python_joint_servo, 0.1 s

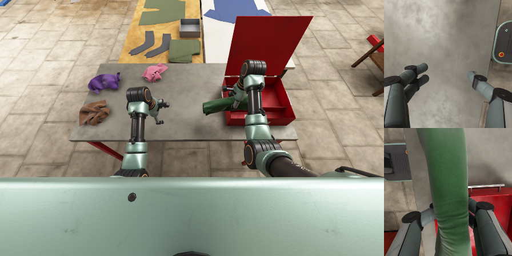R joints 28 -1 82 6 -108 2, 566 -204 1022, 3 12 -99, 100 1 3, 0, tips 0 -5 142, 12 10 146, -12 8 145. L joints 11 -7 98 3 -93 1, 531 162 984, 26 -17 -95, -97 -2 -26, 70, tips 0 44 146, 12 -43 147, -12 -42 147. Torso joints 896. Base. Head 0 63. Camera 118 -1 1637, 45 0 -89, 0 -100 0
right.servo_j([0.491, -0.015, 1.428, 0.110, -1.881, 0.032])
right.gripper.move(0.000)
right.move_thumb(0.000, -0.005, 0.142)
right.move_index(0.012, 0.010, 0.146)
right.move_middle(-0.012, 0.008, 0.145)
left.servo_j([0.188, -0.114, 1.702, 0.059, -1.625, 0.012])
left.gripper.move(0.070)
left.move_thumb(0.000, 0.044, 0.146)
left.move_index(0.012, -0.043, 0.147)
left.move_middle(-0.012, -0.042, 0.147)
torso.move(0.896)
base.move(0.000, 0.000, 0.000)
head.move(0.001, 1.101)

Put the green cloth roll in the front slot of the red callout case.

right.servo_j([0.491, -0.013, 1.432, 0.116, -1.884, 0.033])
right.move_thumb(0.000, 0.011, 0.133)
right.move_index(0.012, -0.007, 0.137)
right.move_middle(-0.012, -0.007, 0.138)
left.servo_j([0.187, -0.115, 1.703, 0.058, -1.625, 0.012])
left.move_middle(-0.012, -0.043, 0.147)
base.move(0.001, -0.009, 0.000)
head.move(-0.001, 1.100)
